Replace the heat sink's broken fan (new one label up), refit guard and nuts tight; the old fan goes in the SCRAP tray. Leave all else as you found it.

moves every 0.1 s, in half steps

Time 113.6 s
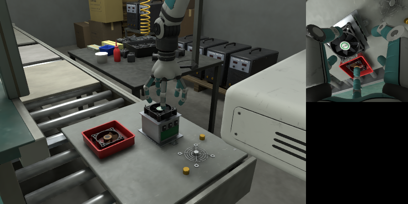C526 R516595451500600500429500430098t500444647i553483647m534547647r466546647l447483647e546450397

R570510429500478500500t500505500i489504500m493490500r507490500l511504500
R569524431499478498500t500508500i489504500m493490500r507490500l511504500
R566538435499480498500t500510500i488504500m493490500r507490500l512504500
R560552439500480500500t500511500i488503500m493490500r507490500l512504500
R554564446500478500500t500511500i488503500m493491500r507490500l512504500
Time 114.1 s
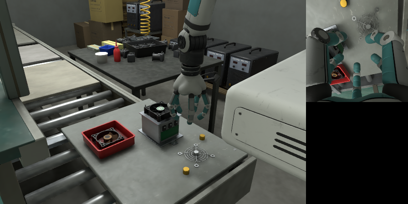C526 R533601434500600500443500418070t500454647i538488647m525534647r476533647l462488647e551446397

R542570459500480500500t500511500i489503500m493491500r507490500l511503500
R527572472500482500500t500511500i489504500m493490500r507490500l511503500
R515564483500486500500t500511500i495502500m493490500r504495500l506502500
R508550493500490500500t500511500i494502500m497495500r504495500l506502500
R505526496t500505500m497496500
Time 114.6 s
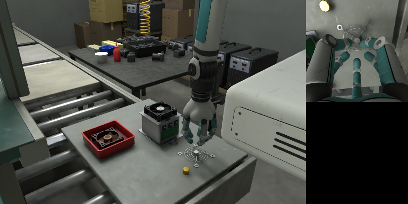C526 R541621426500600500458500409035t500473647i524492647m514520647r485521647l476492647e550459405

Rt500505500
R502498499500500500500t500503498i494502497m496494497r504495497l506502497
Rt500501500i499500500m499499500r501499500l501500500
R502502499t500501500
R500518500m501502501r499501501
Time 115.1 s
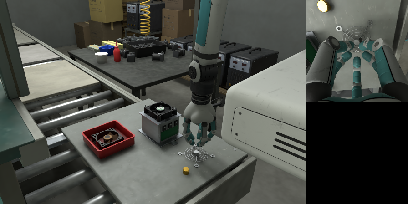C526 R541623426500600500458500409027t500477646i520493646m512517647r487517647l480493646e550460406

R500536500i501500500m501501500l499500500
R500544500
R500542500
R500534500
R501524497
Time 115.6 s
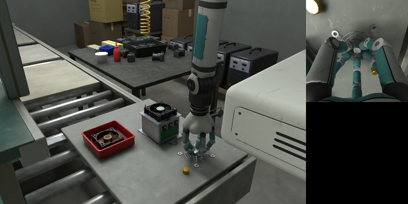C526 R541632426500600500458500409028t500478646i521493647m513518647r487518647l479493647e548470410

R502510499
R502504499
hold
Ri502499502
Rt500501500i501499502m499499500r501498500l501500500
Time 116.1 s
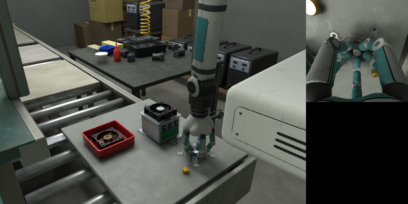C526 R541634426501600500458500409028t500478646i520494645m513518647r487518647l479493647e548471410

Rt500505500i498500502m497496500r503496500l505501500
Ri498500501r503496500
Rt500505500i497501501m497496500r504495500l505502500
Rt500505500i497501501m497496500r504495500l505502500
Rt500505500i498500501m497496500r502497499l505502500
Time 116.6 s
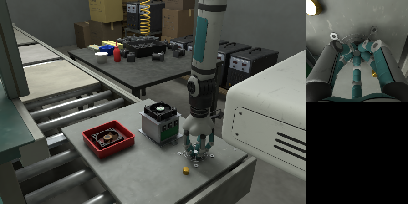C526 R541634426501600500458500409016t500484647i516495645m510513647r490513648l484495647e548471410

Rt500505500i497500501m497496500r501499499l500500499
Rt500500499i497501501m499500499
Rt500504498i498500499m496495497r505493497l507502497
Rt500508495i494502496m493490493r509488493l513505494
Rt500512494i489503493m490486490r512484489l518506491
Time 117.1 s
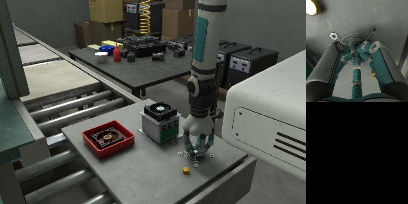C526 R541634426500600500458500409013t500486647i513496645m509511647r491512648l486495647e548471410

Ri488504493
R501498497t500511494
R501480497m489488491
R500454500
R497424503
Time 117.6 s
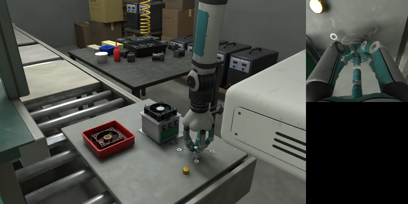C526 R541630426500600500458500409012t500486647i513496645m509511647r491512647l486495647e549467408

R494406507
R487398516
R478400526
R467406537
R457416548
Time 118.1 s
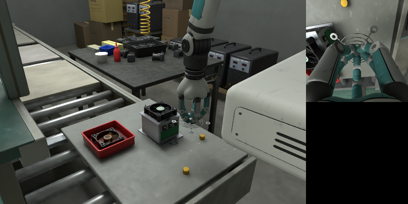C526 R536604432500600500458500409012t500486647i513496645m509511647r491512647l486495647e552447398

R447434560
R440452570
R436472575
R434490576i489504494m488489491r510485490l516505491
R440508570
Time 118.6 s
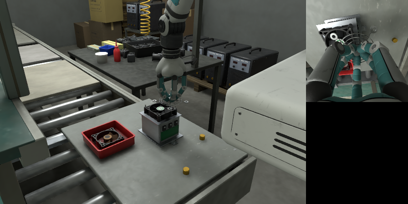C526 R517593453500600500458500409012t500486647i513496645m509511647r491512647l486495647e548449397

R448520558
R466530539
R483530522
R495518509
hold
